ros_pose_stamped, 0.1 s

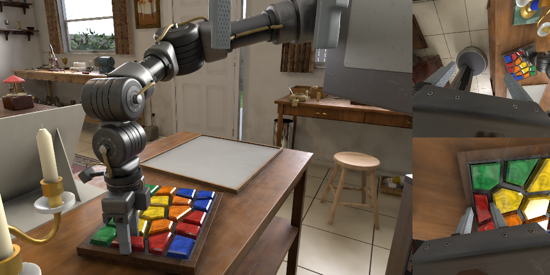R 569 -101 38, 0 0 -100, -26 -96 0, 38. L 401 149 418, 0 0 -100, 49 -87 0, 110. Base. Camera 506 419 406, -17 -94 -29, -98 18 0
right_pose: {position: {x: 0.5690, y: -0.1009, z: 0.0377}, orientation: {x: -0.991, y: 0.132, z: 0.001, w: 0.001}}
right_gripper: {position: 0.0384}
left_pose: {position: {x: 0.4006, y: 0.1488, z: 0.4183}, orientation: {x: 0.967, y: 0.253, z: 0.001, w: 0.001}}
left_gripper: {position: 0.1100}
base: {forward: 0.0000, left: 0.0000, turn_left: 0.000}

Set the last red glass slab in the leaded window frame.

right_pose: {position: {x: 0.5689, y: -0.1036, z: 0.0416}, orientation: {x: -0.991, y: 0.133, z: 0.001, w: 0.000}}
right_gripper: {position: 0.0440}
left_pose: {position: {x: 0.4009, y: 0.1484, z: 0.4183}, orientation: {x: 0.967, y: 0.253, z: 0.001, w: 0.001}}
